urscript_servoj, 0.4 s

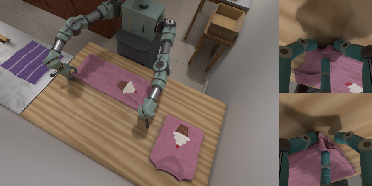R joints 95 23 -118 39 -102 117 -57, 593 -303 25, -31 0 -95, -83 -50 27, 34, tips 0 -25 146, 21 13 147, -22 13 147. L joints 91 20 -115 21 -110 125 -75, 601 344 25, -32 -1 -95, 82 -50 -27, 34, tips 0 25 146, 21 -12 147, -22 -12 147. Torso joints 259. Base. Camera 963 391 1003, -43 -15 -89, -45 89 7
servoj([1.6589, 0.4024, -2.0567, 0.6817, -1.7770, 2.0396, -0.9926]) # right
rq_move(194) # right
set_thumb([0.000, -0.025, 0.146]) # right
set_index([0.021, 0.013, 0.147]) # right
set_middle([-0.022, 0.013, 0.147]) # right
servoj([1.5908, 0.3449, -2.0106, 0.3637, -1.9245, 2.1888, -1.3077]) # left
rq_move(195) # left
set_thumb([0.000, 0.025, 0.146]) # left
set_index([0.021, -0.012, 0.147]) # left
set_middle([-0.022, -0.012, 0.147]) # left
set_torso([0.259])
set_base([0.000, 0.000, 0.0000])

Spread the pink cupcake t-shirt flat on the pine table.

servoj([1.6629, 0.4234, -2.0458, 0.6919, -1.7777, 2.0122, -0.9857]) # right
set_thumb([0.000, -0.025, 0.147]) # right
set_index([0.022, 0.012, 0.147]) # right
set_middle([-0.021, 0.013, 0.147]) # right
servoj([1.6022, 0.3826, -1.9845, 0.4171, -1.9182, 2.1322, -1.2572]) # left
set_middle([-0.021, -0.013, 0.146]) # left
set_base([0.000, 0.000, 0.0001])
